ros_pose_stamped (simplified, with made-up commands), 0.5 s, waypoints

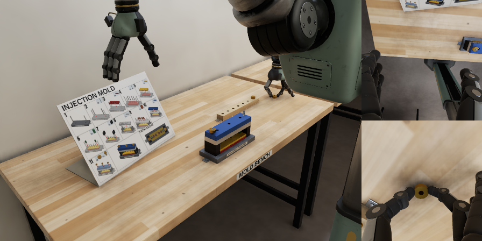R 542 -601 21, -1 1 -100, -68 -73 0, 19, tips 0 -20 144, 23 89 140, 0 17 147, -23 89 140. L 438 348 413, 0 0 -100, 0 -100 0, 126, tips 0 76 145, 23 -74 147, 0 -74 147, -23 -74 147. Base. Camera -247 810 655, 66 -60 -45, -69 -73 -4
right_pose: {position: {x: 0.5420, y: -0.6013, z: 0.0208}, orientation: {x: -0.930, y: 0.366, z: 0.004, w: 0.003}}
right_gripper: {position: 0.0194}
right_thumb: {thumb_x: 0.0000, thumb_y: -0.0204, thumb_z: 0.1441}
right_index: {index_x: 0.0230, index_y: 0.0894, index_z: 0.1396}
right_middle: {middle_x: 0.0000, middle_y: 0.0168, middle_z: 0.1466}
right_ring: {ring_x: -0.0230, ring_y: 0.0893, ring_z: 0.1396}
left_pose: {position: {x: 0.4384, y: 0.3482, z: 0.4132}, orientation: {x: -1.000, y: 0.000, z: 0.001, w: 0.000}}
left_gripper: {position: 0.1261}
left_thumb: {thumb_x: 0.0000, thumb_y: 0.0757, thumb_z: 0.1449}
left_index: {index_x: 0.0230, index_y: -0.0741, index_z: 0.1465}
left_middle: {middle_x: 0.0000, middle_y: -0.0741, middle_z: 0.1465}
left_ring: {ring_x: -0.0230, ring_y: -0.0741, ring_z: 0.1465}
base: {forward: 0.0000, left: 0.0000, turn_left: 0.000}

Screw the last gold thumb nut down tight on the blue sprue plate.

right_pose: {position: {x: 0.5420, y: -0.6015, z: 0.0209}, orientation: {x: -0.930, y: 0.366, z: 0.004, w: 0.003}}
right_gripper: {position: 0.0052}
right_thumb: {thumb_x: 0.0000, thumb_y: -0.0136, thumb_z: 0.1419}
right_index: {index_x: 0.0230, index_y: 0.0824, index_z: 0.1431}
right_middle: {middle_x: 0.0000, middle_y: 0.0053, middle_z: 0.1428}
right_ring: {ring_x: -0.0230, ring_y: 0.0812, ring_z: 0.1443}
left_pose: {position: {x: 0.4384, y: 0.3486, z: 0.4131}, orientation: {x: -1.000, y: 0.000, z: 0.002, w: -0.001}}
base: {forward: 0.0001, left: 0.0004, turn_left: 0.000}
